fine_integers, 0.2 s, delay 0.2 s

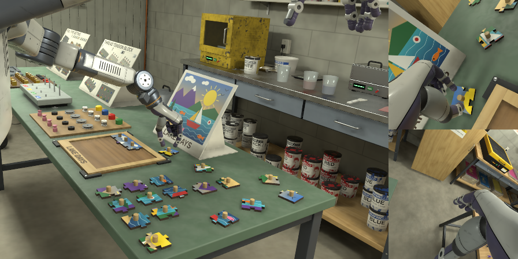R 607 -14 469, 0 0 -100, 100 0 0, 96, tips 15 -12 123, 21 106 124, 4 106 125, -13 107 122, -28 104 102. L 507 605 36, 0 0 -100, -99 17 0, 14, tips 15 -26 124, 15 -66 126, 7 -44 75, -10 -40 66, -22 -39 59. Camera 247 -568 478, 27 91 -31, 96 -26 7
60721,-1363,46852,-22205,-22210,2,9600,1496,-1202,12307,2111,10563,12424,396,10632,12533,-1254,10667,12163,-2811,10436,10223,50712,60513,3562,20204,-24026,8,1364,1538,-2647,12445,1541,-6638,12588,664,-4384,7454,-1001,-4006,6585,-2171,-3913,5943

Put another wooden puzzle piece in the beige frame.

60718,-1339,46854,-22211,-22207,5,9600,1492,-1200,12307,2112,10562,12425,393,10631,12533,-1256,10665,12164,-2813,10435,10223,50737,60605,2025,20251,-24095,10,217,1484,-3332,12444,1594,-5574,12592,661,-4391,7472,-1005,-3999,6589,-2167,-3941,5880
